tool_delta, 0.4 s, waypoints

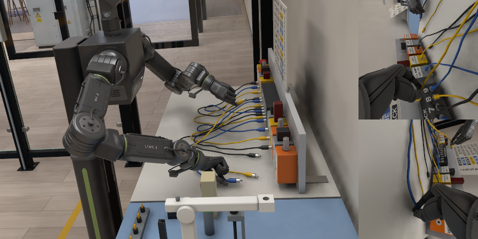R 78 708 1172, 57 76 -30, 51 -4 86, 0, tips 8 34 104, 15 37 103, 6 38 53, -8 36 47, -18 35 43. L 160 585 1552, 72 66 23, -33 3 94, 0, tips 11 -33 105, 13 -48 106, 6 -37 54, -8 -36 49, -18 -34 44. Base. Camera 721, -4 38 93, 100 10 0

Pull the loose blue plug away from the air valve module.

R501499501500500500501t505506498i501495498m500500502r500499502l500500501 L500500500t501491497i501508497m500500500r500500500l501499499 B500500500
